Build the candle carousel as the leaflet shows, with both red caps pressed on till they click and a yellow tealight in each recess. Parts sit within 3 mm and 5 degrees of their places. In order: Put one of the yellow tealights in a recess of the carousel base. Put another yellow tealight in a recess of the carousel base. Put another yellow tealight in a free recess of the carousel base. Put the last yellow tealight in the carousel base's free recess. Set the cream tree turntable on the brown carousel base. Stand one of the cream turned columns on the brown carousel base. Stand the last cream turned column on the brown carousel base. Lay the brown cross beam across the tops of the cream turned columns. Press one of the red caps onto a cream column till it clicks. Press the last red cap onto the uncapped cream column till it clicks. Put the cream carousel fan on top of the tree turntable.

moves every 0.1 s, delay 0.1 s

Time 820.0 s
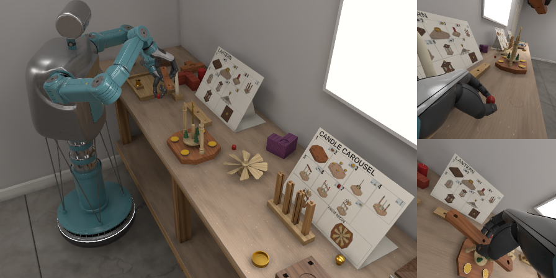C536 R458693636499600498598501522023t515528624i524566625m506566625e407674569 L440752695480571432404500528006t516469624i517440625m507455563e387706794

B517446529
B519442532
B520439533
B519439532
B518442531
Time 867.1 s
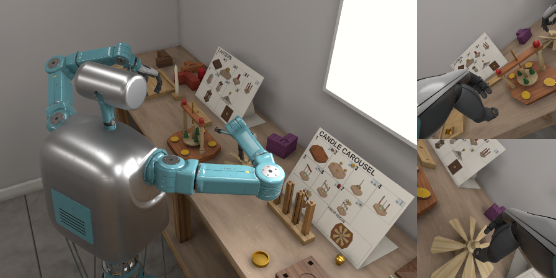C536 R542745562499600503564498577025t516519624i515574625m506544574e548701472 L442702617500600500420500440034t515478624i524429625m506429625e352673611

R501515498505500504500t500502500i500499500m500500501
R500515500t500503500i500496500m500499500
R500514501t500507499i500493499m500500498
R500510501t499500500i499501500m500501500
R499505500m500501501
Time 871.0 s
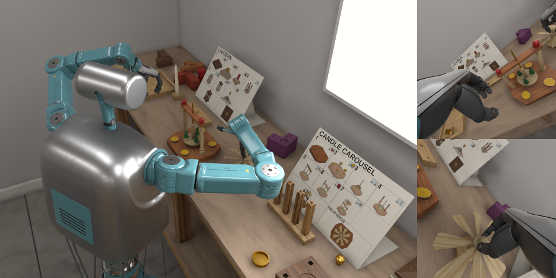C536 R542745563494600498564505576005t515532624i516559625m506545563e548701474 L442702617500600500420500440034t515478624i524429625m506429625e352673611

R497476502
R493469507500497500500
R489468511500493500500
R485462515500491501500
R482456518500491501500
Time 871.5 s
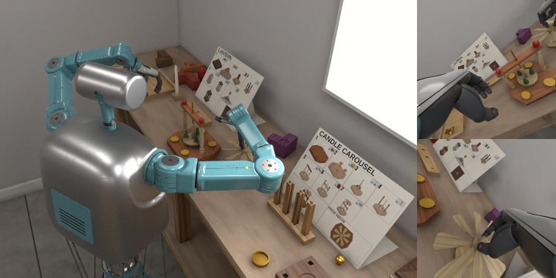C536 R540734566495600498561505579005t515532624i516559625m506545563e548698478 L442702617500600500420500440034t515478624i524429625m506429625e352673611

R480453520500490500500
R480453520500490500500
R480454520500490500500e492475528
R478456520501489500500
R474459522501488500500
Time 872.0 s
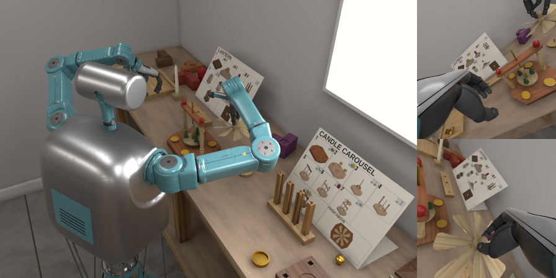C536 R530710576494600497545506589005t515532624i516559625m506545563e546687492 L442702617500600500420500440034t515478624i524429625m506429625e352673611

R469465524501487500500
R463473527501488500500
R459481528500489500500
R456490528500490500500
R455498527501491500500
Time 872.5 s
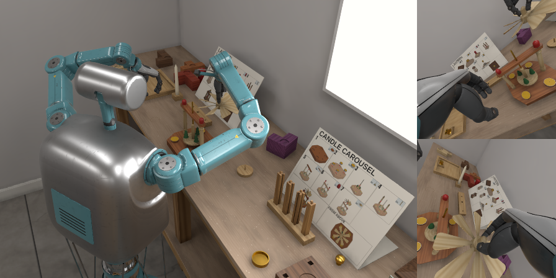C536 R515694588495600497527505596005t515532624i516559625m506545563e537677510 L442702617500600500420500440034t515478624i524429625m506429625e352673611

R454502527501491500500
R455504526501491500500
R463505521501492500500
R473504516501494500500
R486502508
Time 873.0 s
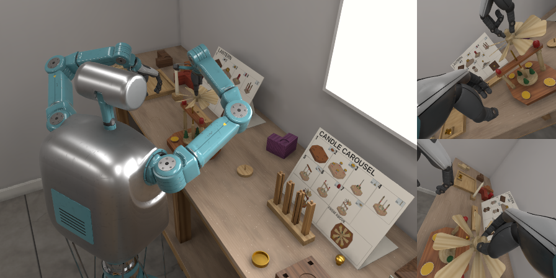C536 R491693603496600496510505599005t515532624i516559625m506545563e525675526 L442702617500600500420500440034t515478624i524429625m506429625e352673611

hold
hold
hold
hold
hold
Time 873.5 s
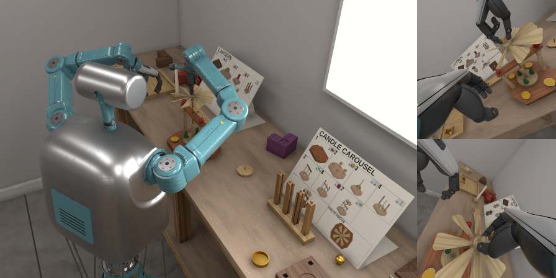C536 R486694606496600496506504600005t515532624i516559625m506545563e523675528 L442702617500600500420500440034t515478624i524429625m506429625e352673611

hold
hold
Rt502512497
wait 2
R500504501
R501508501
R501510501
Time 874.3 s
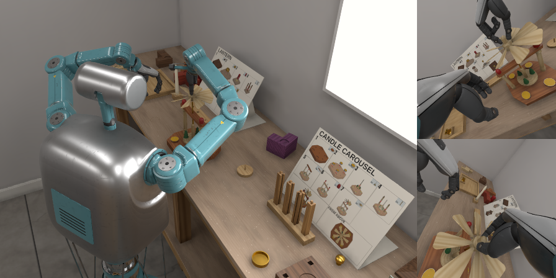C536 R486695606496600497506504600005t516532624i516559625m506545563e523676528 L442702617500600500420500440034t515478624i524429625m506429625e352673611

R500510500
R499512500
R500513500
R500508500
hold
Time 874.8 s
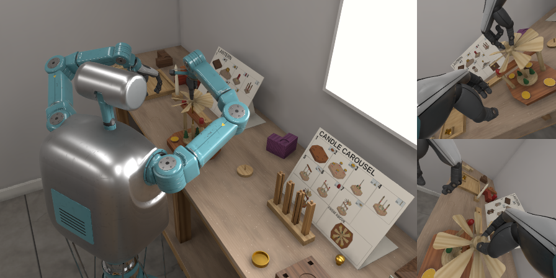C536 R486701606496600496506504600005t516532624i516559625m506545563e525679527 L442702617500600500420500440034t515478624i524429625m506429625e352673611

hold
R500501500t501506498i501494498
Rt500501500i500499500
Rt500499500i500501500
Rt500498500i500502500
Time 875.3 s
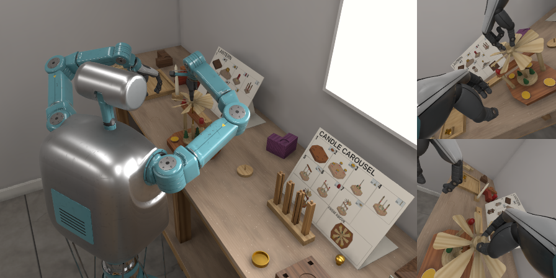C536 R486701606496600497506504600007t515531624i516560626m506545563e525679527 L442702617500600500420500440034t515478624i524429625m506429625e352673611

Rt500498500i500502500
Rt500497500i499503500
Rt500492500i499509500m500499504
Ri500510500
Ri500508500m500499508
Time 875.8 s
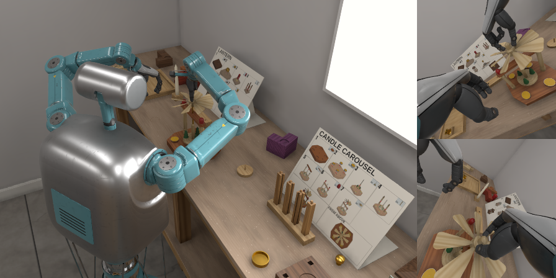C536 R486701606496600496506504600015t515525624i515566626m506544564e525679527 L442702617500600500420500440034t515478624i524429625m506429625e352673611

Rm500500505
Rm500500506
Rm500500502
Rm500500502
Rm500500502
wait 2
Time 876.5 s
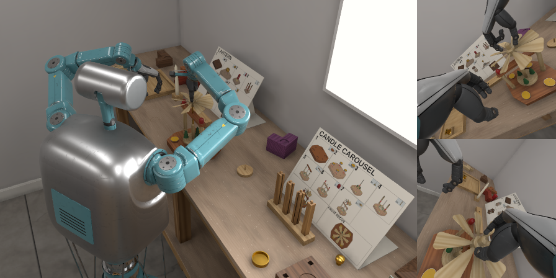C536 R486701606496600496506504600022t515521624i515572626m506544573e525679527 L442702617500600500420500440034t515478624i524429625m506429625e352673611

R500487500
R501475497
R503473487501500500500
R506478475
R510484462
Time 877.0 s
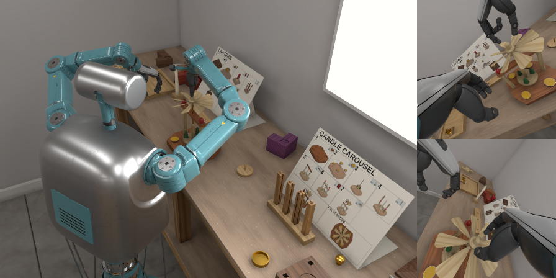C536 R487693602496600497506503600022t515521624i515572626m506544574e525675526 L442702617500600500420500440034t515478624i524429625m506429625e352673611

R511489452
R512492448
R512493449
R510494458
R507495469
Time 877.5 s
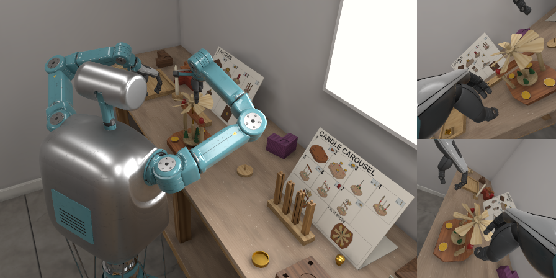C536 R492687578496600498506502600022t515521624i515572626m506544574e536674510 L442702617500600500420500440034t515478624i524429625m506429625e352673611

R503498484
R501500495
hold
R500500500
hold
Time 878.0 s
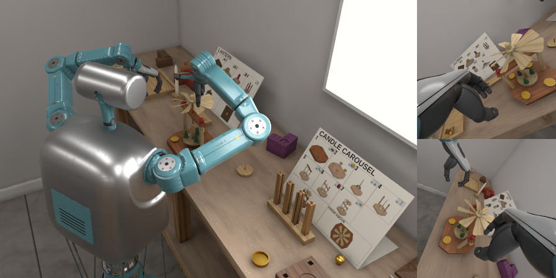C536 R494686572496600497506503600022t515521624i515572626m506544574e539675504 L442702617500600500420500440034t515478624i524429625m506429625e352673611

hold
hold
hold
hold
hold
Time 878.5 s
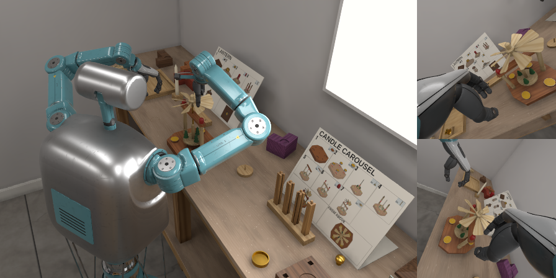C536 R494686571496600497506503600022t515521624i515572626m506544574e539674504 L442702617500600500420500440034t515478624i524429625m506429625e352673611

hold
hold
hold
hold
hold
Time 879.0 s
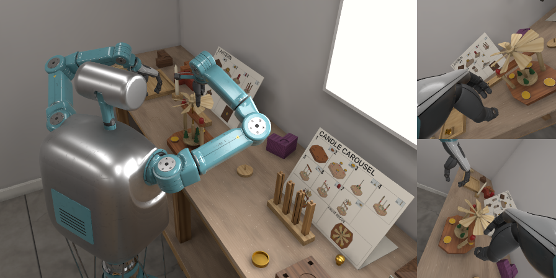C536 R494686571496600497506503600022t515521624i515572626m506544574e539674504 L442702617500600500420500440034t515478624i524429625m506429625e352673611

done
